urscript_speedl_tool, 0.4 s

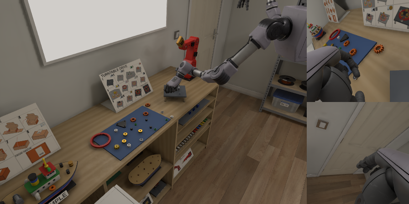R 700 247 1738, 0 100 0, -18 0 98, 96, tips 15 -12 123, 26 105 124, 5 106 125, -16 106 122, -40 102 103. L 134 781 1326, 0 100 -1, 85 1 53, 15, tips 15 -25 108, 23 -67 110, 5 -43 74, -11 -40 66, -27 -38 60. Base. Camera 891, 0 54 84, 100 0 0

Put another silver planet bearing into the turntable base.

speedl(in_tool([0.000, 0.000, 0.000, 0.00, 0.00, 0.00]), a=5) # right
rq_move(0) # right
set_thumb([0.000, 0.000, 0.000]) # right
set_index([0.000, 0.000, 0.000]) # right
set_middle([0.000, 0.000, 0.000]) # right
set_ring([0.000, 0.000, 0.000]) # right
set_little([0.000, 0.000, 0.000]) # right
speedl(in_tool([-0.104, -0.191, 0.126, 0.00, 0.00, 0.67]), a=5) # left
rq_move(214) # left
set_thumb([0.000, 0.000, 0.000]) # left
set_index([0.000, 0.000, 0.000]) # left
set_middle([0.000, 0.000, 0.000]) # left
set_ring([0.000, 0.000, 0.000]) # left
set_little([0.000, 0.000, 0.000]) # left
set_base([0.000, 0.000, 0.000])
